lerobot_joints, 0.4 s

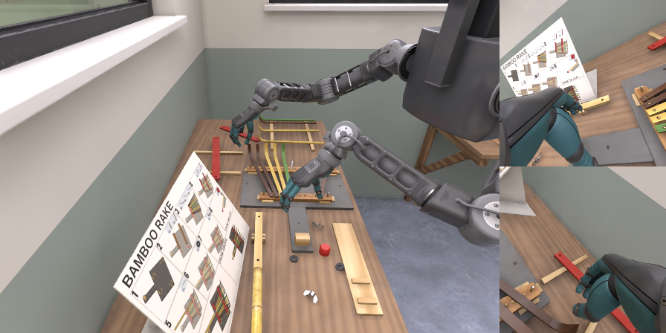R joints 27 48 -23 99 41 -70 22, 602 -356 88, 0 0 -100, 100 2 0, 17, tips 15 31 125, 24 63 125, 6 63 125, -10 40 66. L joints 48 27 -60 107 23 -89 60, 549 61 100, 0 0 -100, -100 0 0, 96, tips 15 12 123, 21 -106 124, 4 -106 125, -13 -107 122. Torso joints 338. Base. Camera 904 669 650, -26 -80 -54, -95 31 0
{"right_j1.pos": 27.1, "right_j2.pos": 48.1, "right_j3.pos": -22.7, "right_j4.pos": 98.8, "right_j5.pos": 40.8, "right_j6.pos": -69.9, "right_j7.pos": 21.9, "right_grip.pos": 18, "right_thumb_x.pos": 15.2, "right_thumb_y.pos": 31.0, "right_thumb_z.pos": 124.7, "right_index_x.pos": 23.5, "right_index_y.pos": 63.1, "right_index_z.pos": 125.3, "right_middle_x.pos": 6.1, "right_middle_y.pos": 62.9, "right_middle_z.pos": 125.4, "right_ring_x.pos": -10.2, "right_ring_y.pos": 40.5, "right_ring_z.pos": 65.7, "left_j1.pos": 48.3, "left_j2.pos": 27.3, "left_j3.pos": -59.5, "left_j4.pos": 107.2, "left_j5.pos": 23.4, "left_j6.pos": -89.0, "left_j7.pos": 60.2, "left_grip.pos": 100, "left_thumb_x.pos": 15.1, "left_thumb_y.pos": 12.0, "left_thumb_z.pos": 123.1, "left_index_x.pos": 21.1, "left_index_y.pos": -105.7, "left_index_z.pos": 124.2, "left_middle_x.pos": 4.0, "left_middle_y.pos": -106.2, "left_middle_z.pos": 125.3, "left_ring_x.pos": -12.6, "left_ring_y.pos": -106.9, "left_ring_z.pos": 121.5, "t1.pos": 337.9, "forward.pos": 0.0, "left.pos": 0.0, "turn_left.pos": 0.0}

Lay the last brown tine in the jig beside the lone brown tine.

{"right_j1.pos": 11.7, "right_j2.pos": 64.5, "right_j3.pos": -10.0, "right_j4.pos": 98.3, "right_j5.pos": 71.0, "right_j6.pos": -59.5, "right_j7.pos": -8.7, "right_grip.pos": 18, "right_thumb_x.pos": 15.3, "right_thumb_y.pos": 31.2, "right_thumb_z.pos": 124.7, "right_index_x.pos": 23.5, "right_index_y.pos": 63.2, "right_index_z.pos": 125.3, "right_middle_x.pos": 6.1, "right_middle_y.pos": 63.0, "right_middle_z.pos": 125.3, "right_ring_x.pos": -10.3, "right_ring_y.pos": 40.5, "right_ring_z.pos": 65.8, "left_j1.pos": 48.3, "left_j2.pos": 27.3, "left_j3.pos": -59.5, "left_j4.pos": 107.2, "left_j5.pos": 23.4, "left_j6.pos": -89.0, "left_j7.pos": 60.2, "left_grip.pos": 100, "left_thumb_x.pos": 15.0, "left_thumb_y.pos": 12.0, "left_thumb_z.pos": 123.1, "left_index_x.pos": 21.1, "left_index_y.pos": -105.6, "left_index_z.pos": 124.2, "left_middle_x.pos": 4.0, "left_middle_y.pos": -106.2, "left_middle_z.pos": 125.3, "left_ring_x.pos": -12.6, "left_ring_y.pos": -106.9, "left_ring_z.pos": 121.5, "t1.pos": 337.8, "forward.pos": 0.0, "left.pos": 0.1, "turn_left.pos": 0.0}
